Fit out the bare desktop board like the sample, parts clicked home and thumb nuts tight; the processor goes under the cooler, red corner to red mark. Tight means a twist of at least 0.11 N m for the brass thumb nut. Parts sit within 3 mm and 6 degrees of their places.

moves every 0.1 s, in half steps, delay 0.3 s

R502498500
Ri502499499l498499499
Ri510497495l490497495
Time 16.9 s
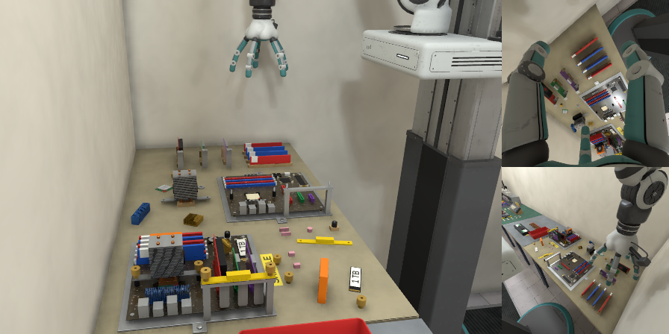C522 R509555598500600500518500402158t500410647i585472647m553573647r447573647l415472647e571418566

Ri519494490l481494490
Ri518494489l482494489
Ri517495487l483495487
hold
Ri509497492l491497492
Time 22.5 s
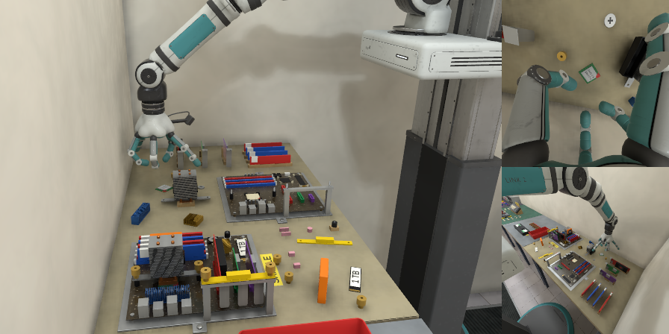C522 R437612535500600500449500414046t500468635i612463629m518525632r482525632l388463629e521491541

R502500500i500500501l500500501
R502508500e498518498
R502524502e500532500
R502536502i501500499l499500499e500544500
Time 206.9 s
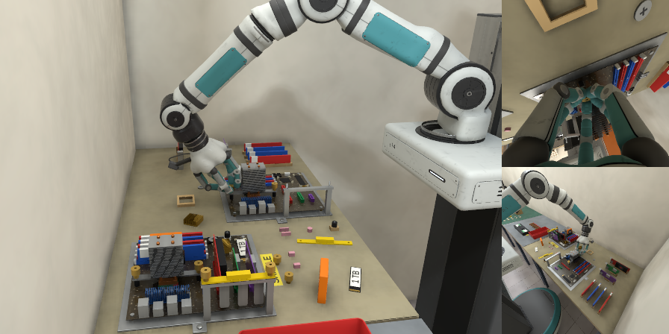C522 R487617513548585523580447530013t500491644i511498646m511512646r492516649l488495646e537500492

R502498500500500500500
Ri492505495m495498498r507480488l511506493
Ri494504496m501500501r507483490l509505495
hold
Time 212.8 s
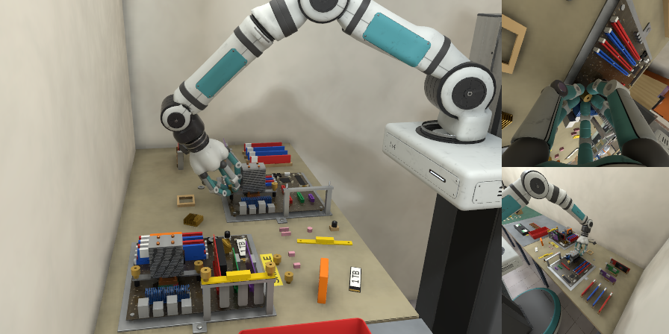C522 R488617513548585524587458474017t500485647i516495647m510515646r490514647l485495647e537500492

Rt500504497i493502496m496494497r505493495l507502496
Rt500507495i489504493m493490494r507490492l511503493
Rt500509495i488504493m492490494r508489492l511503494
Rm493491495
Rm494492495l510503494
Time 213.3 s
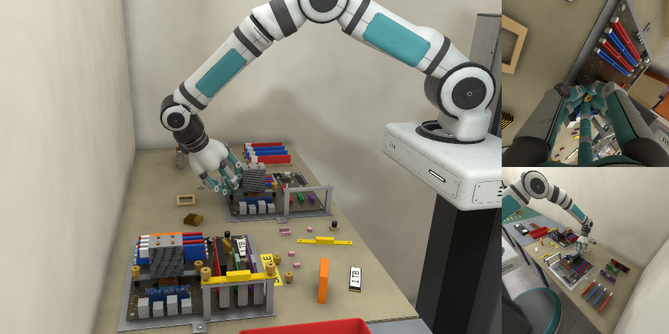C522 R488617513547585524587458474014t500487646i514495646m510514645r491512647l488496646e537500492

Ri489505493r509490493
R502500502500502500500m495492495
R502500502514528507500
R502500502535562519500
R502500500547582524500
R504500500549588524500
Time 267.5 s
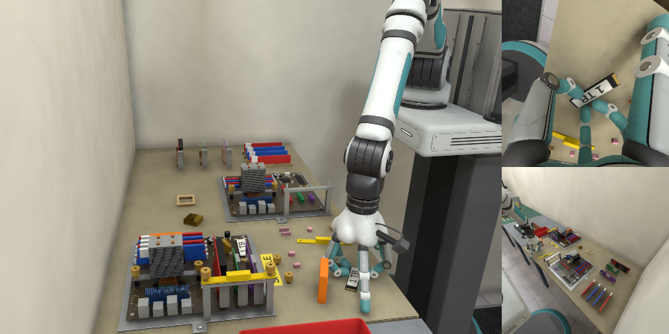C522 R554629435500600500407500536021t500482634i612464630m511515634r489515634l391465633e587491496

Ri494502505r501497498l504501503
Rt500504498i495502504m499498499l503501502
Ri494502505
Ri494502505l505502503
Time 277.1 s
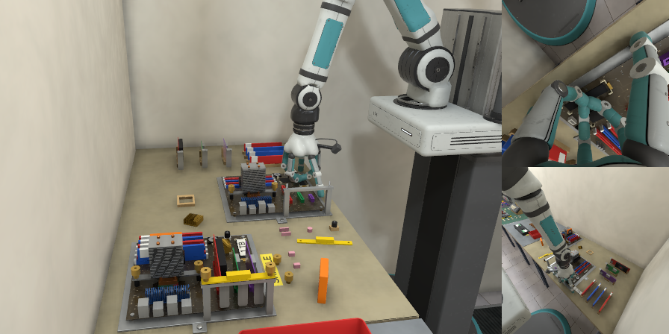C522 R538627544499600500402499482000t500496631i596469642m506504632r494504632l410471644e575469550

R504516502
R504520502
R504524502
R504530502
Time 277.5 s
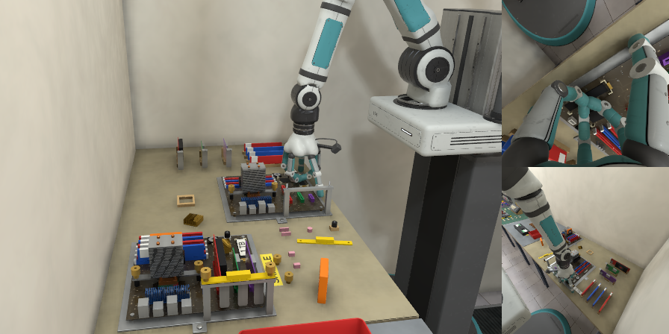C522 R538627544499600500402499482000t500496632i594469642m506504632r494504632l411471645e575470550

R504534502l500501501
hold
R506534502
hold
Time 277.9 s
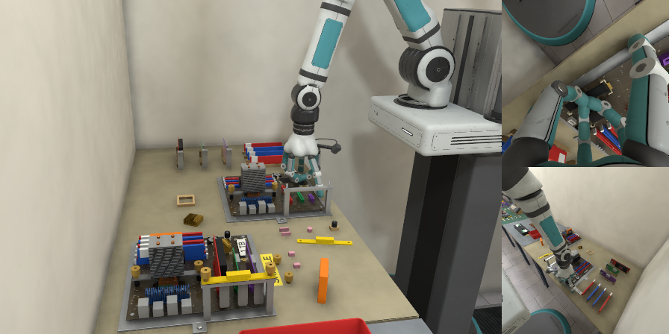C522 R538627544499600499402499482000t500496631i594469642m506504631r494504631l410470645e575470550

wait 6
R502510502t500519481i494502503m486484483r514484483l501501500
R502484502t500516485i493502503m487487487r513487487l502501501
R500464502t500513489i493502503m489489490r511489490l503501501
R500448502t500511490m491491491r509491491l503501501
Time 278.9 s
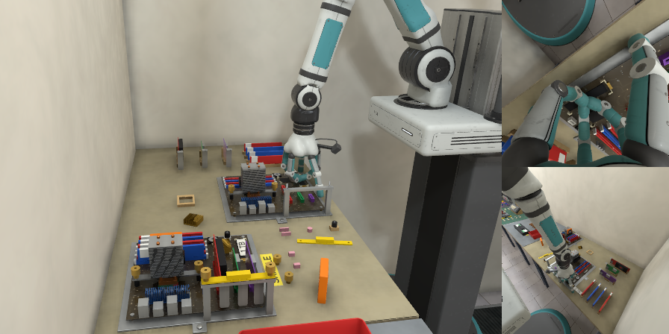C522 R538627544499600499402499482000t500496631i594469643m506504632r494504632l410471645e576470550

R502440502t500505494i505499498m495497494r505497494l495498498
R502436502t500491498i513496493m502507498r498507498l487496493
R502442502t500482500i519494489m508515500r492515500l477492485
R502454502t500482502r493514501
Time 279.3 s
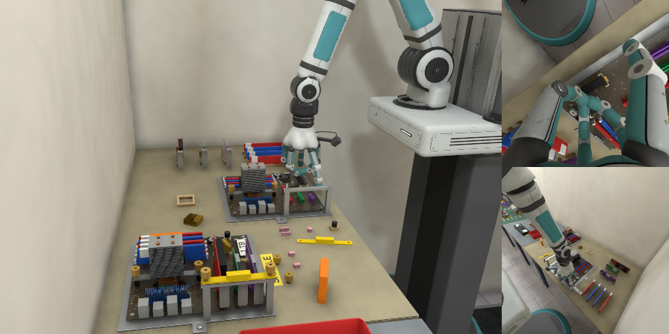C522 R538618544500600500402500482000t500495633i587471645m506504633r494504634l414472646e586464552

R500474502i511496491r494509501l488496491
Ri508497493l494498495
Rt500499500m501502500
hold
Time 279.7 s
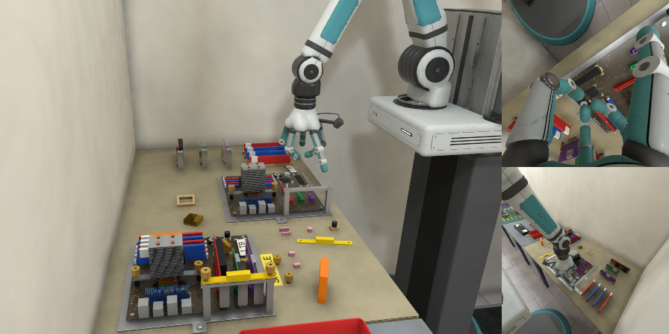C522 R538607544499600500402499482027t500478633i606466635m513517633r488517633l392465633e595460553

hold
hold
hold
hold
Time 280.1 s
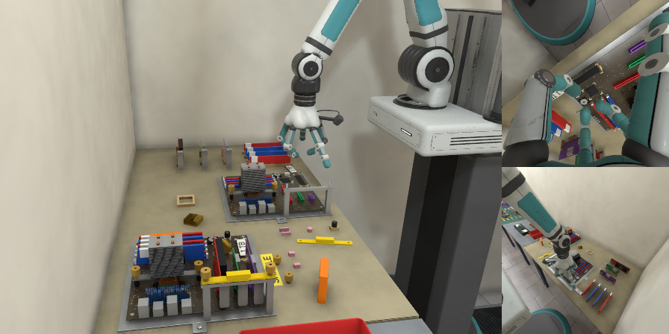C522 R538607544500600500402500482032t500476633i612463629m514520633r486519633l388463630e595460553

R502502500
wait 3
R499492518
R495486536
R492488560
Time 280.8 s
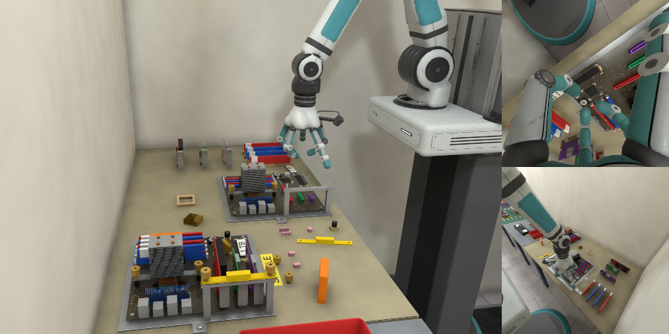C522 R538607544500600500402500482032t500476633i612463629m514520633r486519633l388463630e595460553

R491496578500498500500
R491512578
R493530566
R496554548
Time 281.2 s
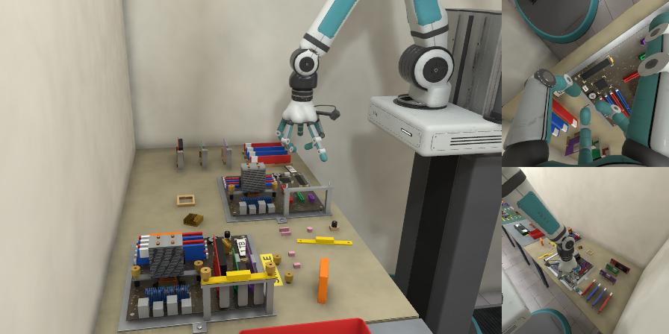C522 R536605556500600500402500482032t500476633i612463629m514520633r486519633l388463630e596460557

R497568532502498500500
R499564516
R500548504
R502524500
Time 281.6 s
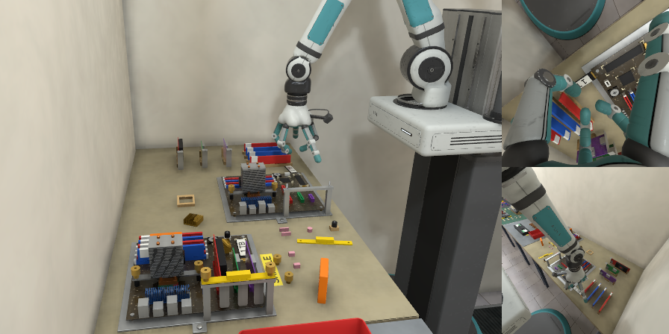C522 R535616567500600500402500481032t500476633i612463629m514520633r486519633l388463630e584465562

hold
hold
hold
hold
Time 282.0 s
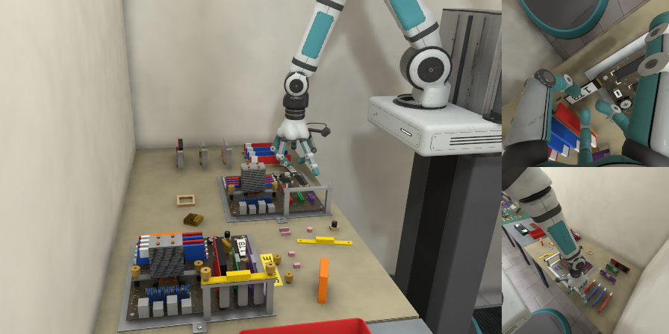C522 R535623567500600500402500481032t500476633i612463629m514520633r486519633l388463630e578468562

R500504502498502500500
R498510504496504500500
R498514504496504500500
R498514502498504500500
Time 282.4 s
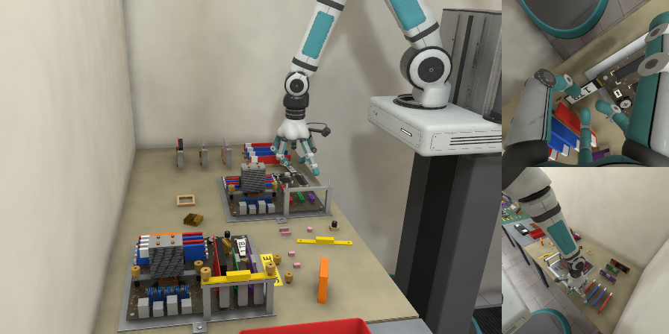C522 R535623567500600500402500481032t500476633i612463629m514520633r486519633l388463630e577468563

R498516502
R500516502498502500500
R502514502
R502512500
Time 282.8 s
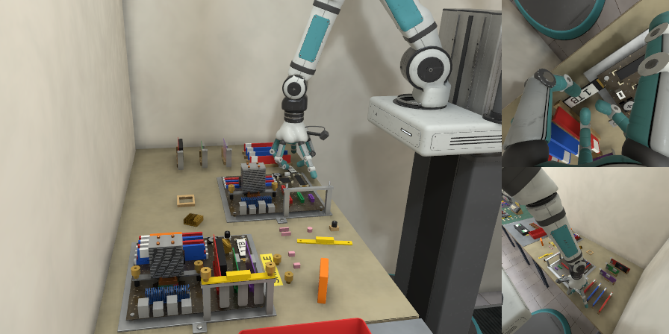C522 R534627568500600498401500484032t500476633i612463629m514520633r486519633l388463630e574470564

hold
Rt500502500m499498500r501498500
Rt500506500m497496500r503496500
Rr503496500
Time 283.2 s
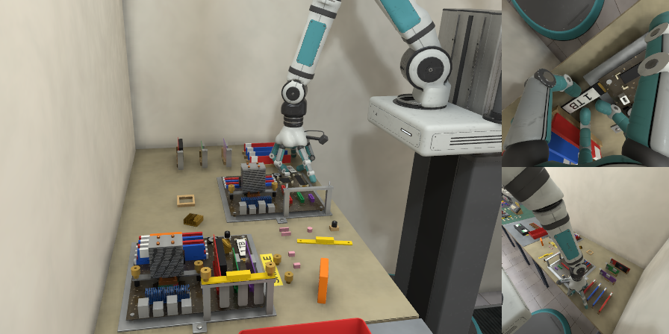C522 R534629568500600497401500484032t500476633i612463629m514519632r486519633l388463630e571472564

Rt500505500m497496500r503496500
Rt500505500m497496500r503496500
Rt500500499m497496500r500500499
Rm498498500
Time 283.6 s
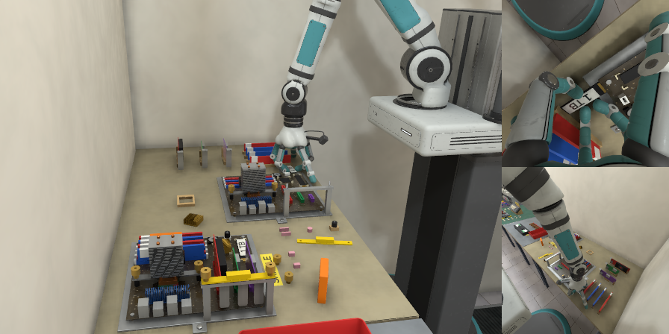C522 R534629568500600497401500484022t500481633i612463629m511515633r489516633l388463630e571472564

Rt500503498i499501501m499498498r502497497
Rt500505498i494502505m499498498r503496498l503501503
R502500502m499498498l506502506
Ri494502505l507503506
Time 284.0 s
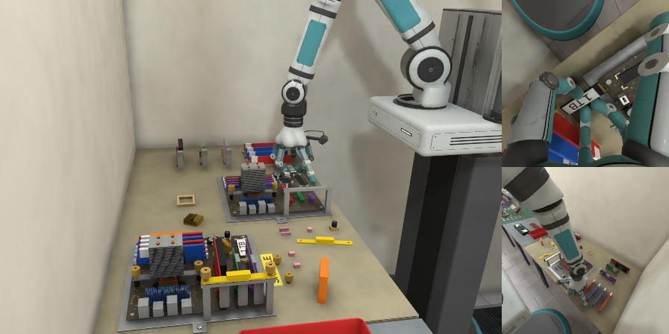C522 R534629568500600497401500484020t500481633i612463629m510514633r489515633l388463630e571472564

Ri494502505m499497498l506502505
Ri494502505l506502505
Ri494502504l506502505
Ri494502504l505502504
